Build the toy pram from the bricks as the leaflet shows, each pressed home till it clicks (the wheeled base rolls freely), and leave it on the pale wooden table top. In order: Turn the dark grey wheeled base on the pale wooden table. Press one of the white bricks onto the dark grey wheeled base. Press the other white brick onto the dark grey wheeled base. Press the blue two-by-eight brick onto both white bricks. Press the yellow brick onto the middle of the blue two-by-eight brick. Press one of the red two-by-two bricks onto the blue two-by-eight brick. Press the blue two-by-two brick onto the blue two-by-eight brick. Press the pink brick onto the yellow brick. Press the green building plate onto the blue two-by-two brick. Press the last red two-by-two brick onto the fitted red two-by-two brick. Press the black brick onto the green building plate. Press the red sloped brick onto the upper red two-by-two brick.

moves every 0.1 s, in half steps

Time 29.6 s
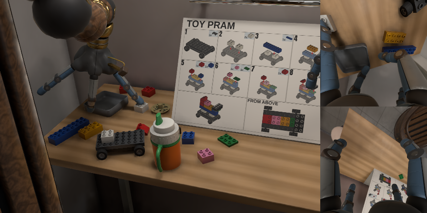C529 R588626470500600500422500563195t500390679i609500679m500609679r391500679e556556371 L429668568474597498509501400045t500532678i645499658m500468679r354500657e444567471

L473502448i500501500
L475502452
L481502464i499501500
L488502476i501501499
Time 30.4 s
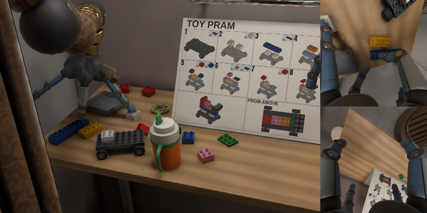C529 R588626470500600500422500563195t500390679i609500679m500609679r391500679e556556371 L424668559474597498509500400045t500532678i644500659m500468679r354500657e440570460

Lt500503501i502501497m500497500
L498494496t500509501i503501496m500491500
L500486497i504501495
L500480497t500506500i504501494
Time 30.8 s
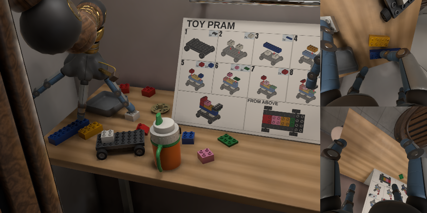C529 R588626470500600500422500563195t500390679i609500679m500609679r391500679e556556371 L424666559473596498509500400060t500540679i643501660m500461679r354500657e440570460

L498474499i506500495
L500470500i505499495
L504466501498502499500i505499496
L519464501496512495500i502499498
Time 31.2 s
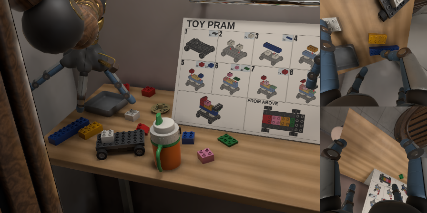C529 R588626470500600500422500563195t500390679i609500679m500609679r391500679e556556371 L425659559474596497507499400062t500541679i646500658m500459679r354500657e441569459

L535466503495522489500
L548484505493528485500
L555500505492532484500
L555510505493534483500
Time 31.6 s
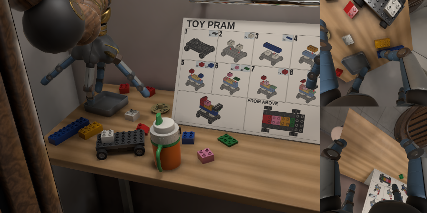C529 R588626470500600500422500563195t500390679i609500679m500609679r391500679e556556371 L437656560483599497484494401062t500541679i647500657m500459679r354500657e442569459

L555514505495534484500i499500501
L555516505496534482500
L556518504497534480500
L554518504498532482500
